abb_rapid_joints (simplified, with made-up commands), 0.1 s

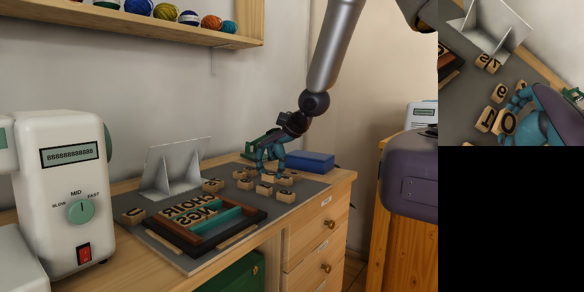R joints 27 40 5 122 -35 -20 13, 482 -119 826, 0 0 -100, 100 -1 0, 38, tips 15 19 124, 23 72 125, 7 72 126, -10 40 59, -21 40 54. Torso joints 685. Base. Camera 63 521 1062, 69 -70 -20, -72 -70 -1
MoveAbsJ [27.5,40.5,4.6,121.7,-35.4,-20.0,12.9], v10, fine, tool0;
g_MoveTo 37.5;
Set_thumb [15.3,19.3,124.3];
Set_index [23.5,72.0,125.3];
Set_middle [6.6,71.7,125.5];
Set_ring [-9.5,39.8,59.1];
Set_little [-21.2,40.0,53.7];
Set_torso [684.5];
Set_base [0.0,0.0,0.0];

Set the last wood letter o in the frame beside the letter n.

MoveAbsJ [12.2,38.3,-0.5,125.6,-20.8,-21.6,9.8], v800, fine, tool0;
g_MoveTo 22.6;
Set_thumb [16.0,31.4,122.5];
Set_index [22.9,66.5,124.3];
Set_middle [6.3,65.7,124.2];
Set_ring [-9.6,40.8,57.5];
Set_little [-21.2,40.8,52.1];
Set_base [0.0,-0.2,0.0];
